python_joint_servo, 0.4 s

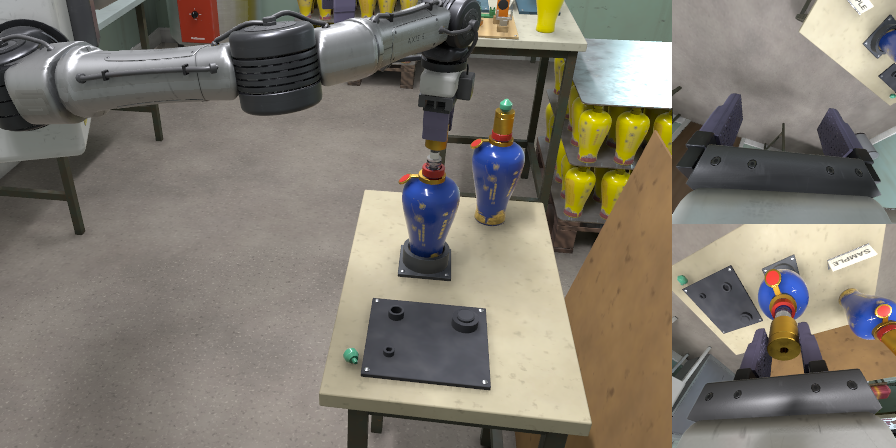R joints 102 33 -102 70 102 -88 67, 645 -245 272, -1 1 -100, 52 85 0, 35. L joints 109 24 -93 84 107 -97 61, 558 89 379, 0 0 -100, 0 -100 0, 94. Torso joints 252. Camera 258 -1183 724, 19 82 -54, 97 -23 0
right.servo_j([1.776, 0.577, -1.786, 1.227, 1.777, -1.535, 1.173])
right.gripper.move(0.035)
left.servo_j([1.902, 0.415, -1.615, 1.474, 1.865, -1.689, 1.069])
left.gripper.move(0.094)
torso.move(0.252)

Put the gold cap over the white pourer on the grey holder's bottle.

right.servo_j([1.780, 0.579, -1.814, 1.241, 1.780, -1.505, 1.179])
right.gripper.move(0.029)
left.servo_j([1.901, 0.416, -1.615, 1.475, 1.864, -1.688, 1.070])
